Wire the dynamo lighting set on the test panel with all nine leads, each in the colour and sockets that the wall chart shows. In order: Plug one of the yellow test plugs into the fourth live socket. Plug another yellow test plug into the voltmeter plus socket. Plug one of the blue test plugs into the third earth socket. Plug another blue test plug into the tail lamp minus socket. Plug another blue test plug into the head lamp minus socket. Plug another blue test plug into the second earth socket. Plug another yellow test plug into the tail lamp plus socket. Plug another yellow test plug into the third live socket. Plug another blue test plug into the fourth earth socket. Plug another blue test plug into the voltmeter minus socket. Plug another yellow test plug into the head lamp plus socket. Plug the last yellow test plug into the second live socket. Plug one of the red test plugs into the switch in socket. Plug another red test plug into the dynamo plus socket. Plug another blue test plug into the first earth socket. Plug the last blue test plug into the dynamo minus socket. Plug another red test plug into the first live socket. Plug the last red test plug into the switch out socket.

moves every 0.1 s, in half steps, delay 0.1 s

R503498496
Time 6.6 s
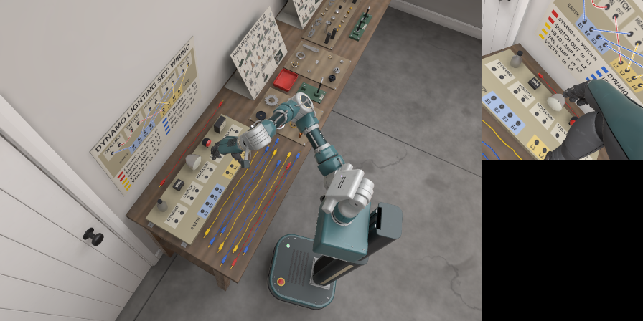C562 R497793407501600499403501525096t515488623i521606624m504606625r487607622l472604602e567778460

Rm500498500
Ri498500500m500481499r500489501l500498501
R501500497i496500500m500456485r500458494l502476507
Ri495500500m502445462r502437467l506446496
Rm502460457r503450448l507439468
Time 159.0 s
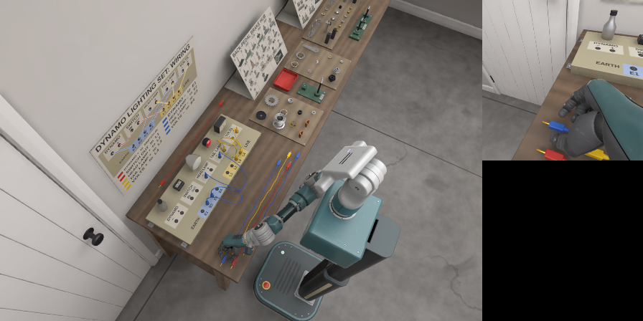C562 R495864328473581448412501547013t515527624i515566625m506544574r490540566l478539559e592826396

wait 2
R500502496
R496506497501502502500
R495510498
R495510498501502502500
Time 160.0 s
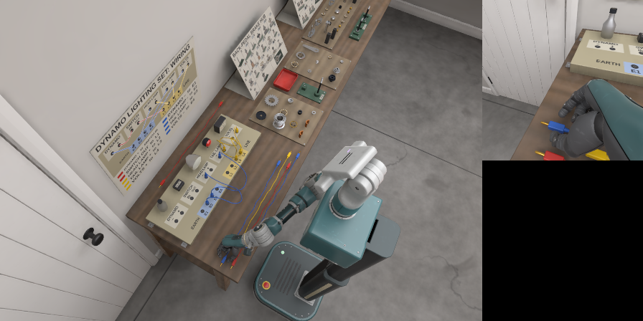C562 R493867328471581448413500549013t515527624i515566625m506544574r490540566l478539559e592826395

R501512497
R501510497
R501510497
R501512497e498500501
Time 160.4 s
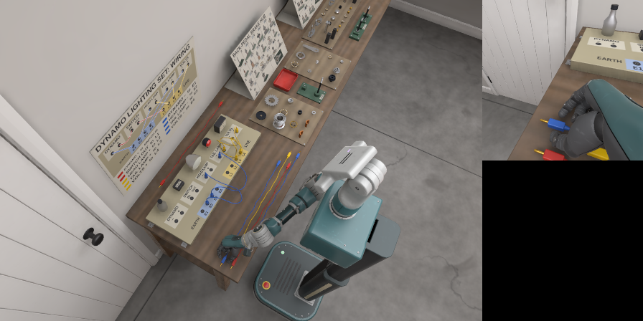C562 R493869328471581448413500549013t515527624i515566625m506544574r490540566l478539559e593826394

R501500497
hold
hold
hold
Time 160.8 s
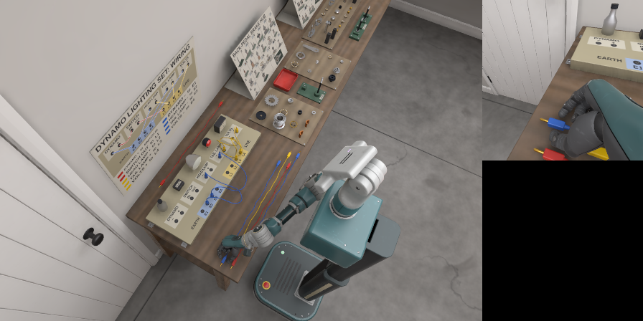C562 R493869328471581448413500549012t515527624i515566625m506544574r490540566l478539559e592826394

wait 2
Rt500502500i500499500
Rt500504500i500496500
Rt500505500
Ri500496500
Rt499504500i500496500
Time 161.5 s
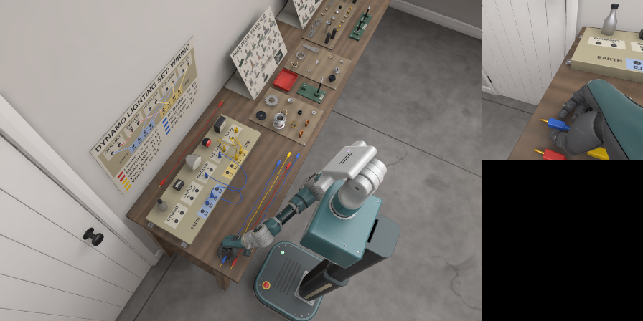C562 R493869328471581448413500549008t516531624i515563625m506544574r490540566l478539559e592826394

Rt499504500i500496500
Rt499504500i500496500
Rt500505500i501496500
Rt500503499i500498499
